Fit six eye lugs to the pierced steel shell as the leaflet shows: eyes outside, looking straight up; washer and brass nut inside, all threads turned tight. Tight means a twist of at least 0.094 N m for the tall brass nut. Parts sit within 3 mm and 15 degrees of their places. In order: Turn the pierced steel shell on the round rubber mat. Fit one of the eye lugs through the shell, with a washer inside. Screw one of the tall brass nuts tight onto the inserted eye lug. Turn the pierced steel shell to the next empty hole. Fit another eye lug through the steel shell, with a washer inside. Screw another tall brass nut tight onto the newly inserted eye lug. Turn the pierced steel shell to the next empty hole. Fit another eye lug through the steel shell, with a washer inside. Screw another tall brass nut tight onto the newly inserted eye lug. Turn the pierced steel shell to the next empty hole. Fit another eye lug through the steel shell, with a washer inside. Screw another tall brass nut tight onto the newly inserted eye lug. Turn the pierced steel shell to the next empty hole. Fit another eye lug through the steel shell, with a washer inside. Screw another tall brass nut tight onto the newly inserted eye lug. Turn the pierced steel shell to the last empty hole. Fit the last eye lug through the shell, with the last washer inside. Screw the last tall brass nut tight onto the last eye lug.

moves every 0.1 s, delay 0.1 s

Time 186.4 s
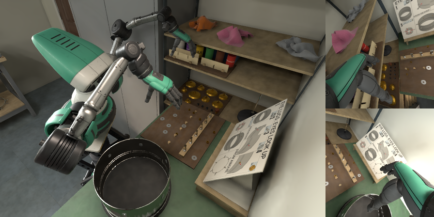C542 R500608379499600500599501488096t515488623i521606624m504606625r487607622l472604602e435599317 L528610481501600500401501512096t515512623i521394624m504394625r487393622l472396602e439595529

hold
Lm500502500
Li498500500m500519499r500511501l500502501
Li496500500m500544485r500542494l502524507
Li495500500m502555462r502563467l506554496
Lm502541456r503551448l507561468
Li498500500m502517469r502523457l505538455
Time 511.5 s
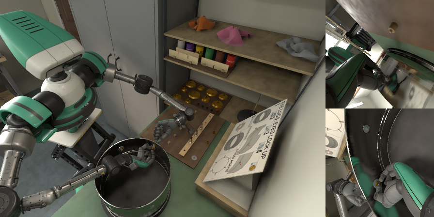C542 R487680377547500588544586476003t517533606i518558608m507543574r490540566l479539560e386636295 L495679387453500412578454458000t516462624i516446626m507455565r490458557l478459552e472652469

R500499501506500512500t501507497i501495496m500500497r500500497 L499500500488500479500i501508497r500500501
R500499501508500517500i501494497m500500497l501500497 L499500501484500472500t500494498i501507497l501500501
R500499501511500520500t501507497i501492496m500500497r500500497 L500500500481500467500
R500498501512500521500m500500497r500500497l501501497 L501500500480500463500t500492498i501508498r500500499l501500500
R500498500512500522500m500500497r500500497 L501500500479499462500t500491497i502509497m500500499l500500499
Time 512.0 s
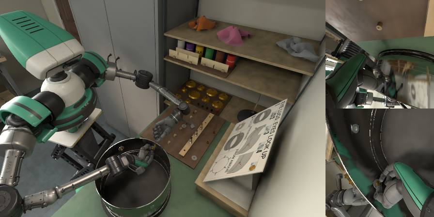C542 R487679377547500588523597488002t518534605i518558607m507544570r490540563l479539557e389634295 L495679386453499412552419473000t516463624i516447625m507455565r490458558l478459553e471651482

R500499500512500522500m500500497r500500497l500500498 L500499500479499462500t500489497i502511496m500500498r500499498
R501499501512500523500m500500497r500500497l500500498 L500500499479500462500t500488496i502513495e485505534
R501498501512500523500 L500499499479500462500t500487495l500499499
R501498500512500522500t500506498m500500497r499501498l500501498 L500499499478500462500t501486495i503513495m500500499
R501499500513500522500 L500500499478499462500
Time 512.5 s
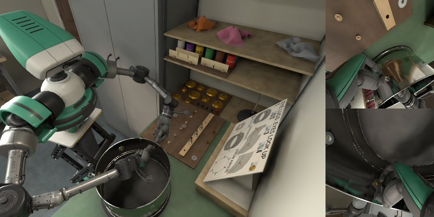C542 R487679378547500588483598509001t518534605i518558608m507544566r491540558l479540553e393636297 L495679386452500412485401508000t516462624i516447626m507455563r490457556l478458551e464654500

R501499500513500522500 L500499499478499462500
R501499500512500523500m500501499r500501499l500501499e516503507 L500498499478500462500i501514494
R501499501512500523500 L500498499478500463500
R501499501512500522500 L500499499478499463500
R500499501511500520500r500502499l500501499 L499499499479499465500
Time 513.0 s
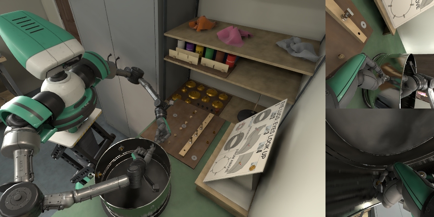C542 R487678377547500588446579529001t517535605i518558608m507544563r490541557l478541552e400638300 L495679386452501412428442539000t516461624i518447626m507455563r490457556l478458551e454664509

R500499501510500518500 L499499499481499469500
R500499501508500515500e507510506 L500499499485500476500
R500499501505500511500 L500500500489500483500
R500499501503500506500 L500500500493500491500
hold
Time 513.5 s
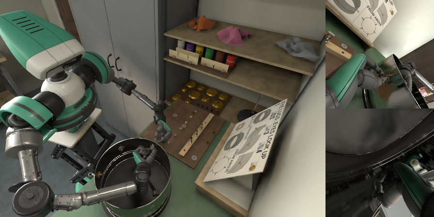C542 R487678377547500588426555540001t518535605i518558608m507545563r490543556l478542551e404642303 L495679386453501412412497547000t515461624i518447626m507455563r490457556l478458551e439682502

Lt503491497i500509496
Lt502495499i499505498
Rt500504499i501493496 L499499500500500501500m500500501l501501501
R500500501499499499500t500501500i501498499 L499499500501500502500t503494498i500506498m500500502r500500501
R500500500499499498500t500499500i500501500 L499499500502500504500r500501501
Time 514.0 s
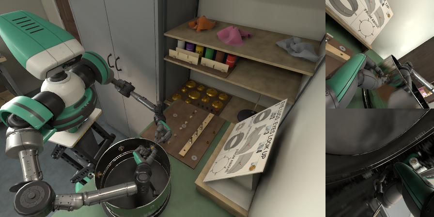C542 R487678377547499588425553540002t518535605i518558608m507545563r490543556l478542551e405642303 L495679386453500412412500547000t515462624i517447625m507455563r490457556l478458551e438684500

R499500500497500495500i500502500 L499500500505500508500
R499500500495500491500t500497501 L499500500508500514500l500500501e520477517
R500500500492500486500t500497500i500502500 L499500499513501523500
R500500500489500481500t500495501i499505500m500500502r500499501l500499501 L499501500518501532500t502493498i501507498
R500500500487500476500m500499506r500499502l500500503 L499501501522501539500
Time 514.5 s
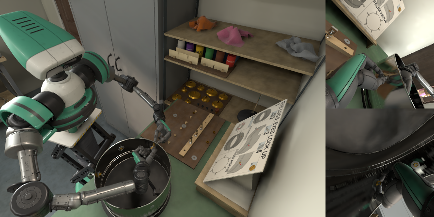C542 R487678377546500589433565536005t518532606i518561608m507545563r490543556l478542551e403641302 L495679386453500412415476546000t516462624i516447625m507455565r490458557l478459552e445675507

R499501499486500474500t499498500r500498506l500499504 L499501501525500543500t502492498i501509497l500500499
R499501499485500473500m500500506r500499504l501498506 L500500500526500545500t502490497i502510496m500500499r500499499
R499500500485500473500m499500506 L500500501526500545500t502488496i502511495
R500500501485500473500r500498503l500499502 L499500501526500545500t501487495i502512495
R500501500485500473500r500498503l500500502 L500499501526501545500t501486495i502513495m500500499e523485468
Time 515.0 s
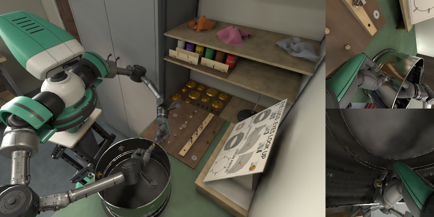C542 R487679377546500589470594516010t517529606i517565608m507544571r490541561l478540557e395639298 L495680386453499412461411522000t516462624i517447625m507455564r490457557l478459552e461656506

R500501500486500474500m500500501r500499503 L500499500525501545500
R500501500486500474500r500500502e489493496 L500499500525501545500r499500499l500499499
R500502500485501473500 L499499500525501545500
R500501500485501473500r500501501l501499501 L500498500524501544500
R500501500487500476500r500501501 L500499500522500541500
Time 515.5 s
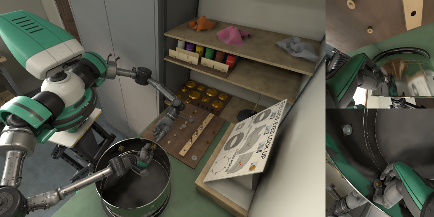C542 R487679377547500588519598490010t517529606i517565608m506543574r490539565l478540559e389636295 L495679387453500412539410479000t515462624i516447625m507455563r490457556l478458551e471651487

R500500501488500479500 L500499500520500537500
R500500500491500483500 L500499500515500529500
R500500500494500488500 L499499500510501520500
R500499500497500494500 L499500500505500510500
Lt502491497i501509497
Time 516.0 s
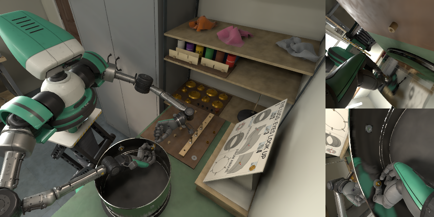C542 R487680378546500589551582474010t517529606i517565608m506543574r490540566l479539560e385638295 L495679387453500412579457457000t515462624i516447625m507455563r489457556l478458551e472651468

Lt502494498i501505498
Lm500500501r500500501l501501501
Li501507498
R500500500501500502500t501503501i501495500 Lt501494498r500500502
R500500500503500507500t501504501i501494500 L500499500499500499500
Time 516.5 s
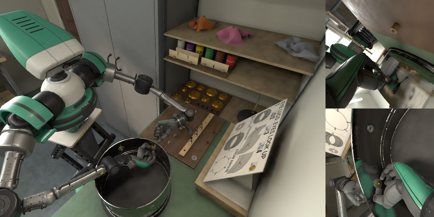C542 R487679378546500589552581473010t517529606i517565608m506543574r490540566l479539560e385639295 L495679387453500412581459457000t516462624i516446626m507455564r490457557l478459551e472651468

R500500500506500511500 L500499500499500498500
R500500500507500513500t500503500i501494500 L500500500499500497500
R500499500506500511500i501494500e506491500 L500500500498500497500
R500499500503500507500t500497499i501494499 L500499500498500497500t500493498i501506498m500501501l501500501
R500499501502500504500t500500499i500498498l500500499 L500500500498500496500e501496505
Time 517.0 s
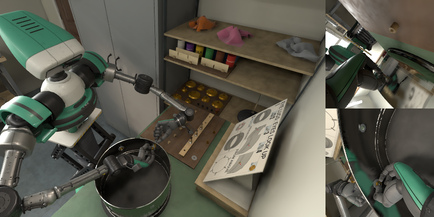C542 R487680378547500588537591481003t517533607i519558609m506543574r490540566l479539560e387635295 L495679387453500412579456458000t516463624i516447626m507455564r490457558l478459552e472651469

R500499501502500504500t501504497i500496496m500500498r500501498l500500498 L500499500495500492500
R500498501504500507500t501508496i501494495m500500497r500500497l501500497 L500499500492500485500
R500499501506500512500t501507497m500500497 L499500500487500477500
R500499500508500516500t501507498i502491496m500500497r500500497l501500497 L500500500484500471500
R500499500510500518500m500500497r500500497 L500500500481500467500i501507497
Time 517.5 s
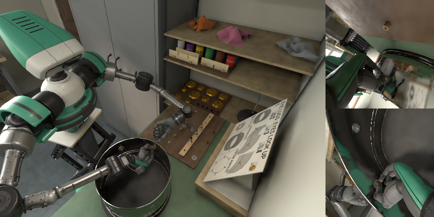C542 R487679378547500588525596487002t518534605i519558608m506543571r491540563l479539557e389634295 L495679386453500412567435464000t516463624i516447626m507456565r490457558l479459553e473650476

R500499501511500520500m500500497l500500497 L500500500479500463500t500491498i501508497
R500498501512500520500i501491495m500500497r499500497 L500500500479500462500t500493498i501507497r500500499e490501539
R501498501512500520500 L500499500479500462500t500492497i501508497m500499499l500500499
R501498501511500521500m500500497r500501497l500501498 L500500499479499462500t500490497i502510497r500500498
R501498501511500521500 L500499499478499462500t500489497i502511496m500499498
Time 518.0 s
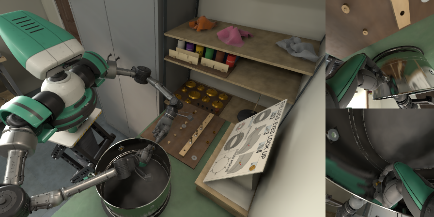C542 R487679378547499588490599506001t518534606i519557609m506544567r490540559l479539554e392636297 L495679386452500412511401494000t516462624i516447625m507456565r490457558l478459552e468652495

R501499500511500520500 L500499499478500462500t500488496i502513495l500499499
R501499501511500520500m500501498r499501499l500501499 L500499499478500462500t500486495i502514494
R501499501511500521500e514502506 L500499499478499462500e481513519
R501499500511500521500 L500499499478499462500
R501499500511500520500t500506497r500502499l500501499 L499498499478499462500
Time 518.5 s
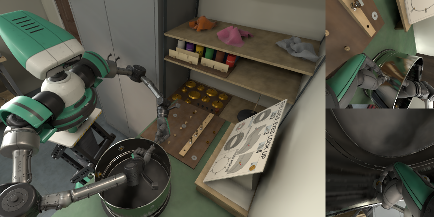C542 R487679378547500588455586524002t518534606i519557609m506544563r490541557l478541552e398638299 L495679386452500412445422530000t516462624i516447625m507455563r490457556l478458551e458658508

R501499501511500520500 L499499499478500464500
R500498501510500519500 L500499499480500466500
R500498501509500516500 L501499499482499470500
R501499501507500512500 L500499500486499477500
R500499501505500509500e504509504 L500500500490499485500
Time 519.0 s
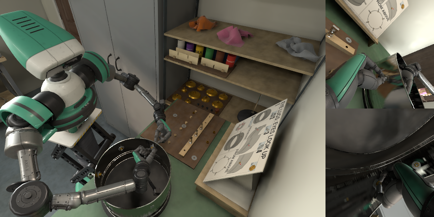C542 R487678378547500588430560537002t518534606i519558609m506545563r490543556l478542551e404641302 L495679386452501412413483547000t515462624i516447625m507455563r490457556l478458551e444676506

R500499501 L500499500494500492500t501490496i502511496
Rt501505498i502490493 L500499500497500498500t500494498i501506498
Lt500494498m500501501l501501501
Lt500493498i501507498r500500501
Rt500503499i501493496 Lt501490497i502510497
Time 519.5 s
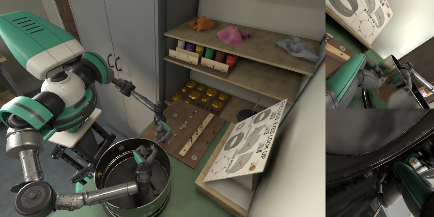C542 R487678378547499588425553540002t519534606i519557609m506545563r490543556l478542551e405643303 L495679386453500412412500547000t515463624i516447625m507455563r490457556l478458551e439683501

R500500500499500499500t500501500i500498500 L500500500501500502500t501489497i502511496r500500499
R500500500498500498500t500499500i500501500 L499500500503500505500t501487496i502512495m500499499l500499499
R499500500497500494500t500498500i500502500 L499500500505500510500
R499500500494500490500t500497500i500502500 L499500500509501516500t502488496i502510496
R499500499491500485500t499497500i499502500 L498500499514501525500t502493498i501505498
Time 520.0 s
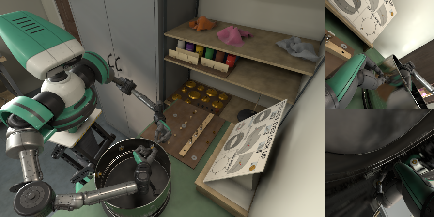C542 R487678378547500588427557539004t519533606i520559609m506545563r490543556l478542551e404643303 L495679386453500412412491547000t514462624i517448625m507455563r490457556l478458551e441680503

R500500500489500480500t499496500i499507499m500499503r500499502l500499501 L498500500519501533500i501506498m500501501r500500501l501500501
R500501500488500477500t499498501i498506499m500500506r500500504l501498505 L499501501522500538500t502491497i501508497
R499501500486500475500i499503499m500498507r500499504l500499504 L500501501524500541500t502489496i501511496m499500500e531458499
R499500499485500474500m500500506r500497504l501498504 L500501500525500544500t502488496i502512495m500500499r500500499
R499500499485500473500m500500505r500498504l500499504 L500500501526500545500t502487495i502513495l500500499
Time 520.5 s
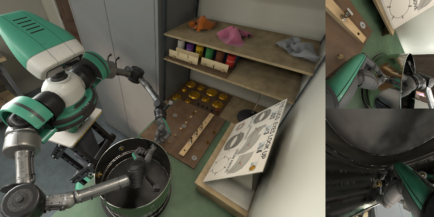C542 R487679378547500588453585525011t518529607i518566608m506544568r490543559l478540554e398640299 L495679386453499412436432535000t515462624i516447625m507455564r490457557l478458551e457659509

R500501500485500473500r500499505l501499504 L499500501526501545500t502486495i502513495
R500501501485500473500m500500502l500501503 L499499501526501545500
R500500500486500473500m500500501l501500501e487493495 L499499500525501545500r500499500
R500501500486500474500m500500501r500500501l500500501 L500499500525501545500
R500501500485500474500 L500499500525501545500
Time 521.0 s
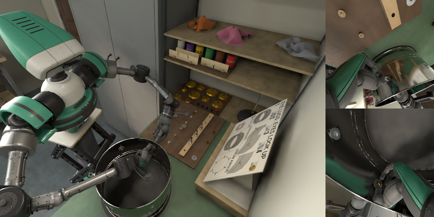C542 R487679378547500588501600500010t517529607i518565608m506543574r490540565l479539559e391638296 L495679386453500411509401495000t515462624i516447625m507455563r490457556l478458551e468651496

R500501500485500474500 L500499500524501544500e512495454
R500501500487500475500 L500499500522500541500
R500501501489500478500 L500499500520500536500
R500500501491500484500 L499499501515501527500
R500499500494501489500 L499499501509501518500
